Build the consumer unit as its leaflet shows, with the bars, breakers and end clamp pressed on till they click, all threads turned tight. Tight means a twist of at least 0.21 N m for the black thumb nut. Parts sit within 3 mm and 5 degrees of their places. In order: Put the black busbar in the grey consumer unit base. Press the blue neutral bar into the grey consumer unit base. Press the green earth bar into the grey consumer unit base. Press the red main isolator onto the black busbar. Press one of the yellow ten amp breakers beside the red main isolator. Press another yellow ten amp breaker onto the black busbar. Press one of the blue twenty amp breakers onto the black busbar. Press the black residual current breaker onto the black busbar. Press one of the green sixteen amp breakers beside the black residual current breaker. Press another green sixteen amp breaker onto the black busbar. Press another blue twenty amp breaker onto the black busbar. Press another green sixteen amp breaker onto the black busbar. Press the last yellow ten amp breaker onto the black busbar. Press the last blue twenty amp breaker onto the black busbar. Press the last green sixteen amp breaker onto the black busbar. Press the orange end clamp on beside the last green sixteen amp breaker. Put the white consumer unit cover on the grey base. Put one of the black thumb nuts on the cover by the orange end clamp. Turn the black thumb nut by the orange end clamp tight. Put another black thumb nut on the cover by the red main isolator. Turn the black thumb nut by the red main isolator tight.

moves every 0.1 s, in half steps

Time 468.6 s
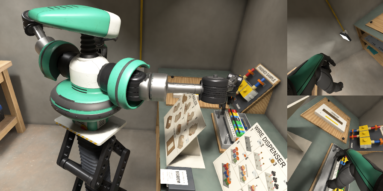C530 R614662505494597479527522594072t515504625i524590626m506590625r490541566l479539560e566591428 L438624582500600500502500400038t515490624i516417626m507456574r490459566l479461559e356557542

B534519508
B538521509
B541523510
B542524510
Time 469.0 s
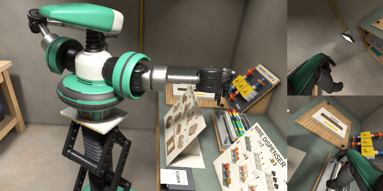C530 R614663529494597478524523594072t515504625i524590626m506590625r490541566l479539560e568591449 L436625602500600500505500400038t515490624i516417626m507456574r490459566l479461559e355557557

B543524510
B542524510
B540523510
B537521509
